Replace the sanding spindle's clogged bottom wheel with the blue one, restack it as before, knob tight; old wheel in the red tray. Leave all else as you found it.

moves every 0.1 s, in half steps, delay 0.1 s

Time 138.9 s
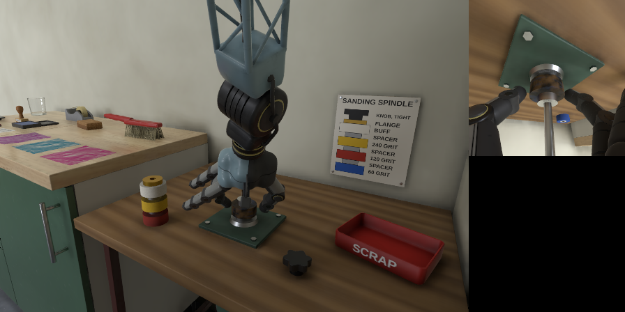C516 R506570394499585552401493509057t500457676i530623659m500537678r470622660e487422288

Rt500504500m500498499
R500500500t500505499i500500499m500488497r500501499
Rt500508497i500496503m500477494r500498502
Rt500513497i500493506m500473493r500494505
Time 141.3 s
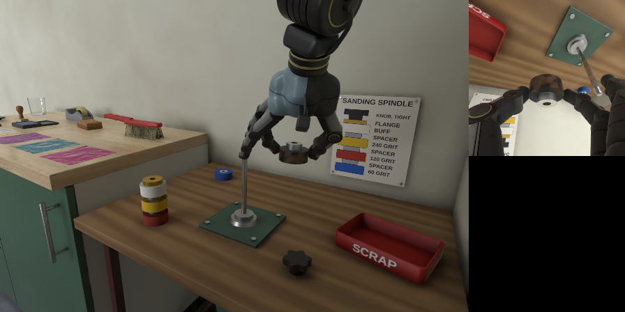C516 R535538383506586551403492524052t500460676i530595676m500535678r470595676e481409272

R588550466500514498500e530544502
R588548466500514498500
R588548464500514498500
R588548464500516500500
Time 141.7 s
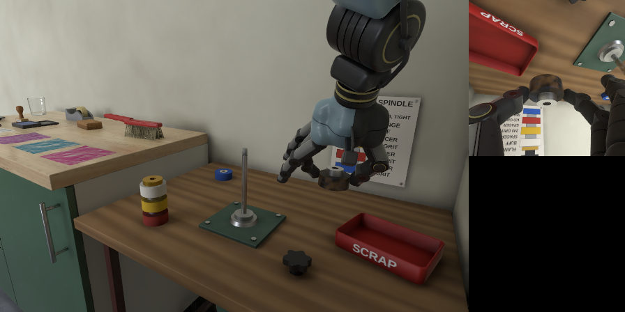C516 R554549375511586551406493533052t500460676i530595676m500535678r470595676e488419271

R578548471500514500500
R564544476500510498500
R543540483500508498500
R521534491
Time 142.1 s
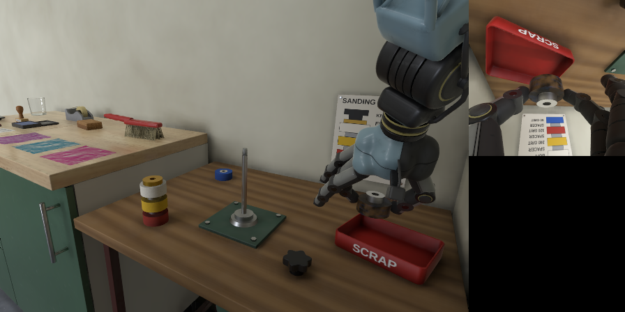C516 R569559369515586549409492541052t500460676i530595676m500535678r470595676e493430271

R506524498
hold
hold
hold
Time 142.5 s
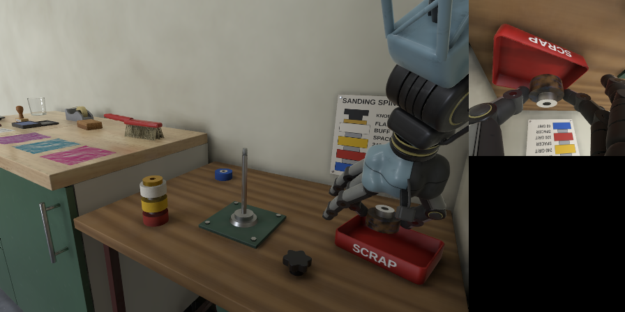C516 R571563368516586549410493542052t500460676i530595676m500535678r470595676e494433271

hold
R496512502
R494528502
R496540502500502498500
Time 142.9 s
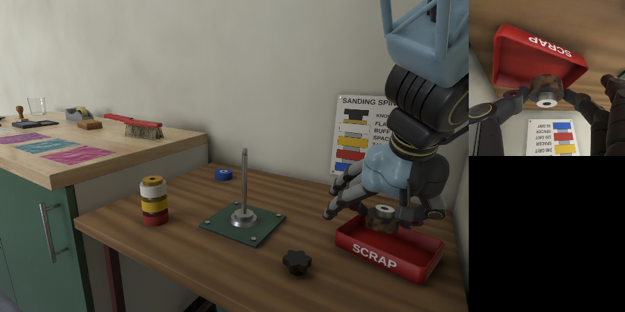C516 R571565368516586549410493542052t500460676i530595676m500535678r470595676e495434271

R498544502
R498540502500500500500
R500532500
R500524498
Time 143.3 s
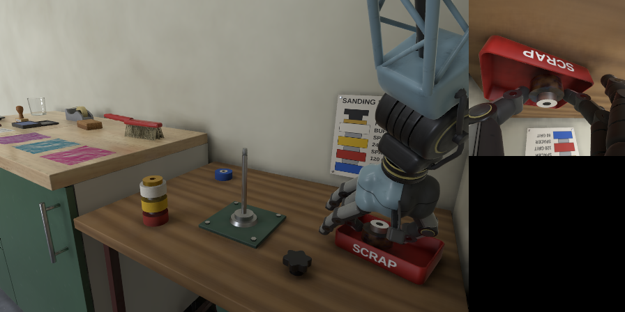C516 R571573369517586549410493543052t500460676i530595676m500535678r470595676e497440273

R498516500
hold
hold
R498502500t500511498m500482496
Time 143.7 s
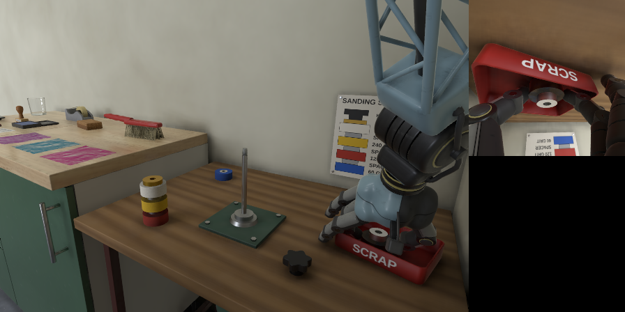C516 R570576368517585549410493543052t500460676i530595676m500535678r470595676e497441273

Rt500504499m500494499
R498502500t500499500m500501500
R498502500
Rt500499500
R498498500m500501500
R500484500t500497500m500503500
R500470500498500500500t500494500i500510495m500507500r500510495
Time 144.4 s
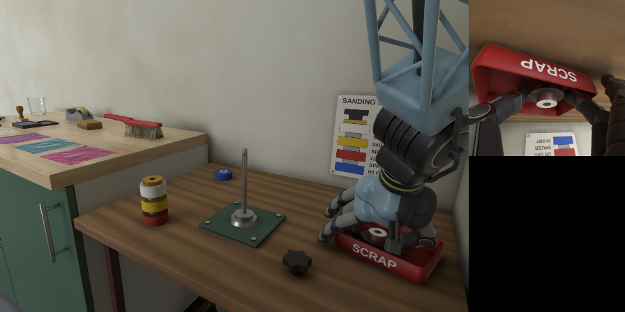C516 R570576368517586549410493543056t500458676i530595676m500538678r470595676e497440273

R502460502488500503500t500495500i500519489m500506500r500517491
R500462506478500505500t500498500i500520488m500503500r500519489
R503472508470500508500i500518488r500516489e471458602
R502480506466498508500i500513491r500512491
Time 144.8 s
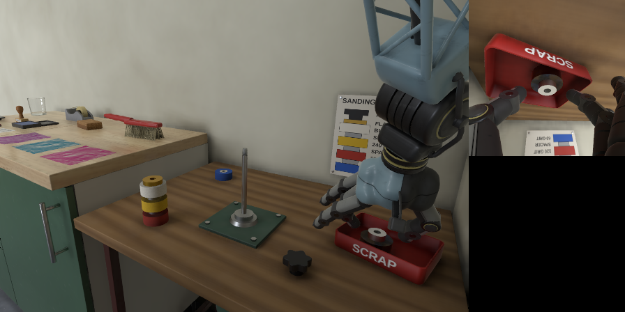C516 R570569369514590540410495543066t500454676i530613666m500543678r470612667e493432285

R505484508466498506500i500508494r500510492
R502486506470500506500i500504497
R502490504480500503500r500503497
Ri500501499
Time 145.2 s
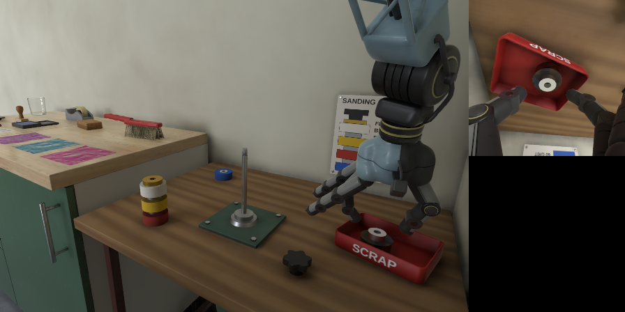C516 R571566370509597521410499543066t500454676i530623658m500543678r470623658e489430300

Ri500502498r500501498
Rr500504496
Rr500503497
Rr500503497
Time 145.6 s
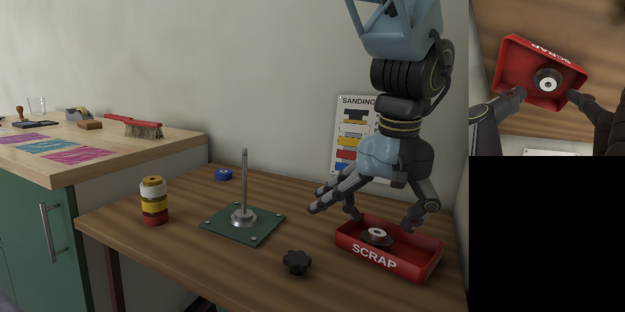C516 R571566370509598519410500543066t500454676i530623659m500543678r470621661e489430301

R500500500t500498501i500503497m500502501
Rt500487504m500514503r500503497
Rt500470504m500529503r500503497
Rt500458500m500535501r500503497
Rt500464496m500534496r500506494
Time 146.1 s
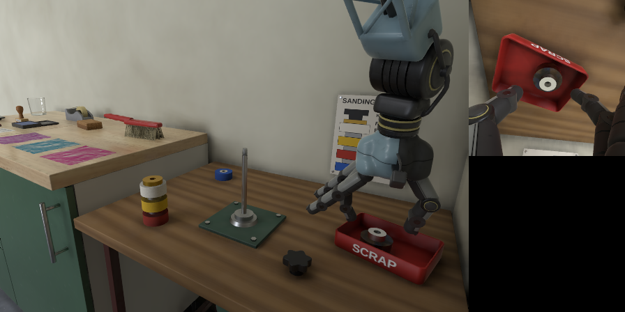C516 R571566370509598519410500543104t500436680i530622659m500563682r470618663e489430301

Rt500479495m500521496
Rt500491497
hold
Rt500498499
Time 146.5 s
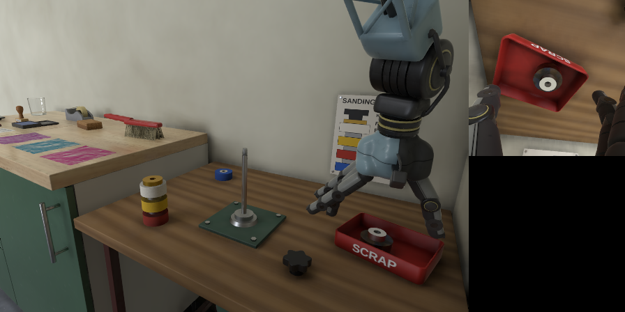C516 R571566370509598519410500543152t500408676i530622659m500590678r470619662e489430301

Rt500503500i500502498m500496500
R498502500t500507500m500493500
Rt500509500m500490500
R498502500t500510500m500490500
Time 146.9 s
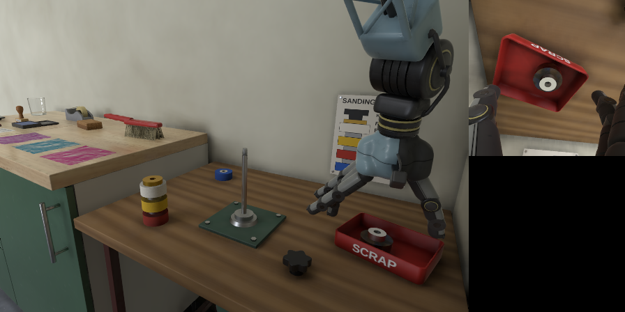C516 R570566370509598519410500543149t500412677i530622660m500584678r470619662e489430301

R498502500t500509499m500490499
R498504500t500508499m500490499
Rt500507500m500490500
R498502500t500507500m500489500
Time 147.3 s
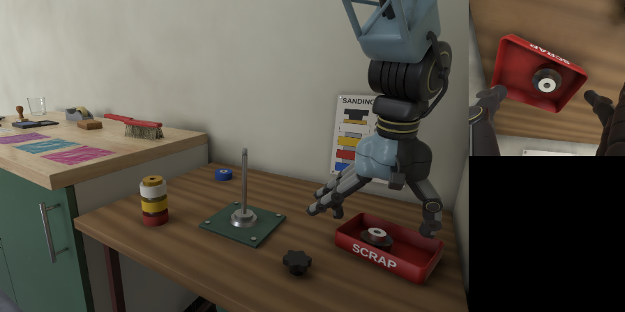C516 R570567370509598519410500543124t500423676i530621660m500571678r470619662e489430302

R498502500t500507500m500489501
Rt500508499m500488500
R500502500t500508499m500489500
R500502500t500508500m500489500
